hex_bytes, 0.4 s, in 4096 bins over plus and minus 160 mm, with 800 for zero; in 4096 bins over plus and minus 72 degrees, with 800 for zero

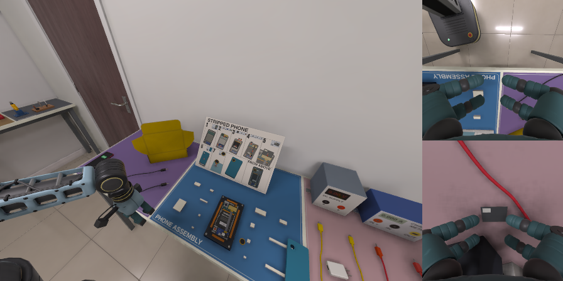R 743 641 50, 18 98 6, -43 2 90, 36, tips 18 -26 111, 19 26 111, -19 26 111, -19 -29 113. L -256 515 237, 1 100 0, -90 0 43, 24, tips 18 20 109, 19 -20 109, -19 -20 109, -19 20 109. Base. Camera 646, 0 61 80, 100 -1 0

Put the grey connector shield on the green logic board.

80080284D800801800AD88008008008008008008008008008008247DB7F97FB8007FE800800C998008008008008008008008008008008008008047EF7FF
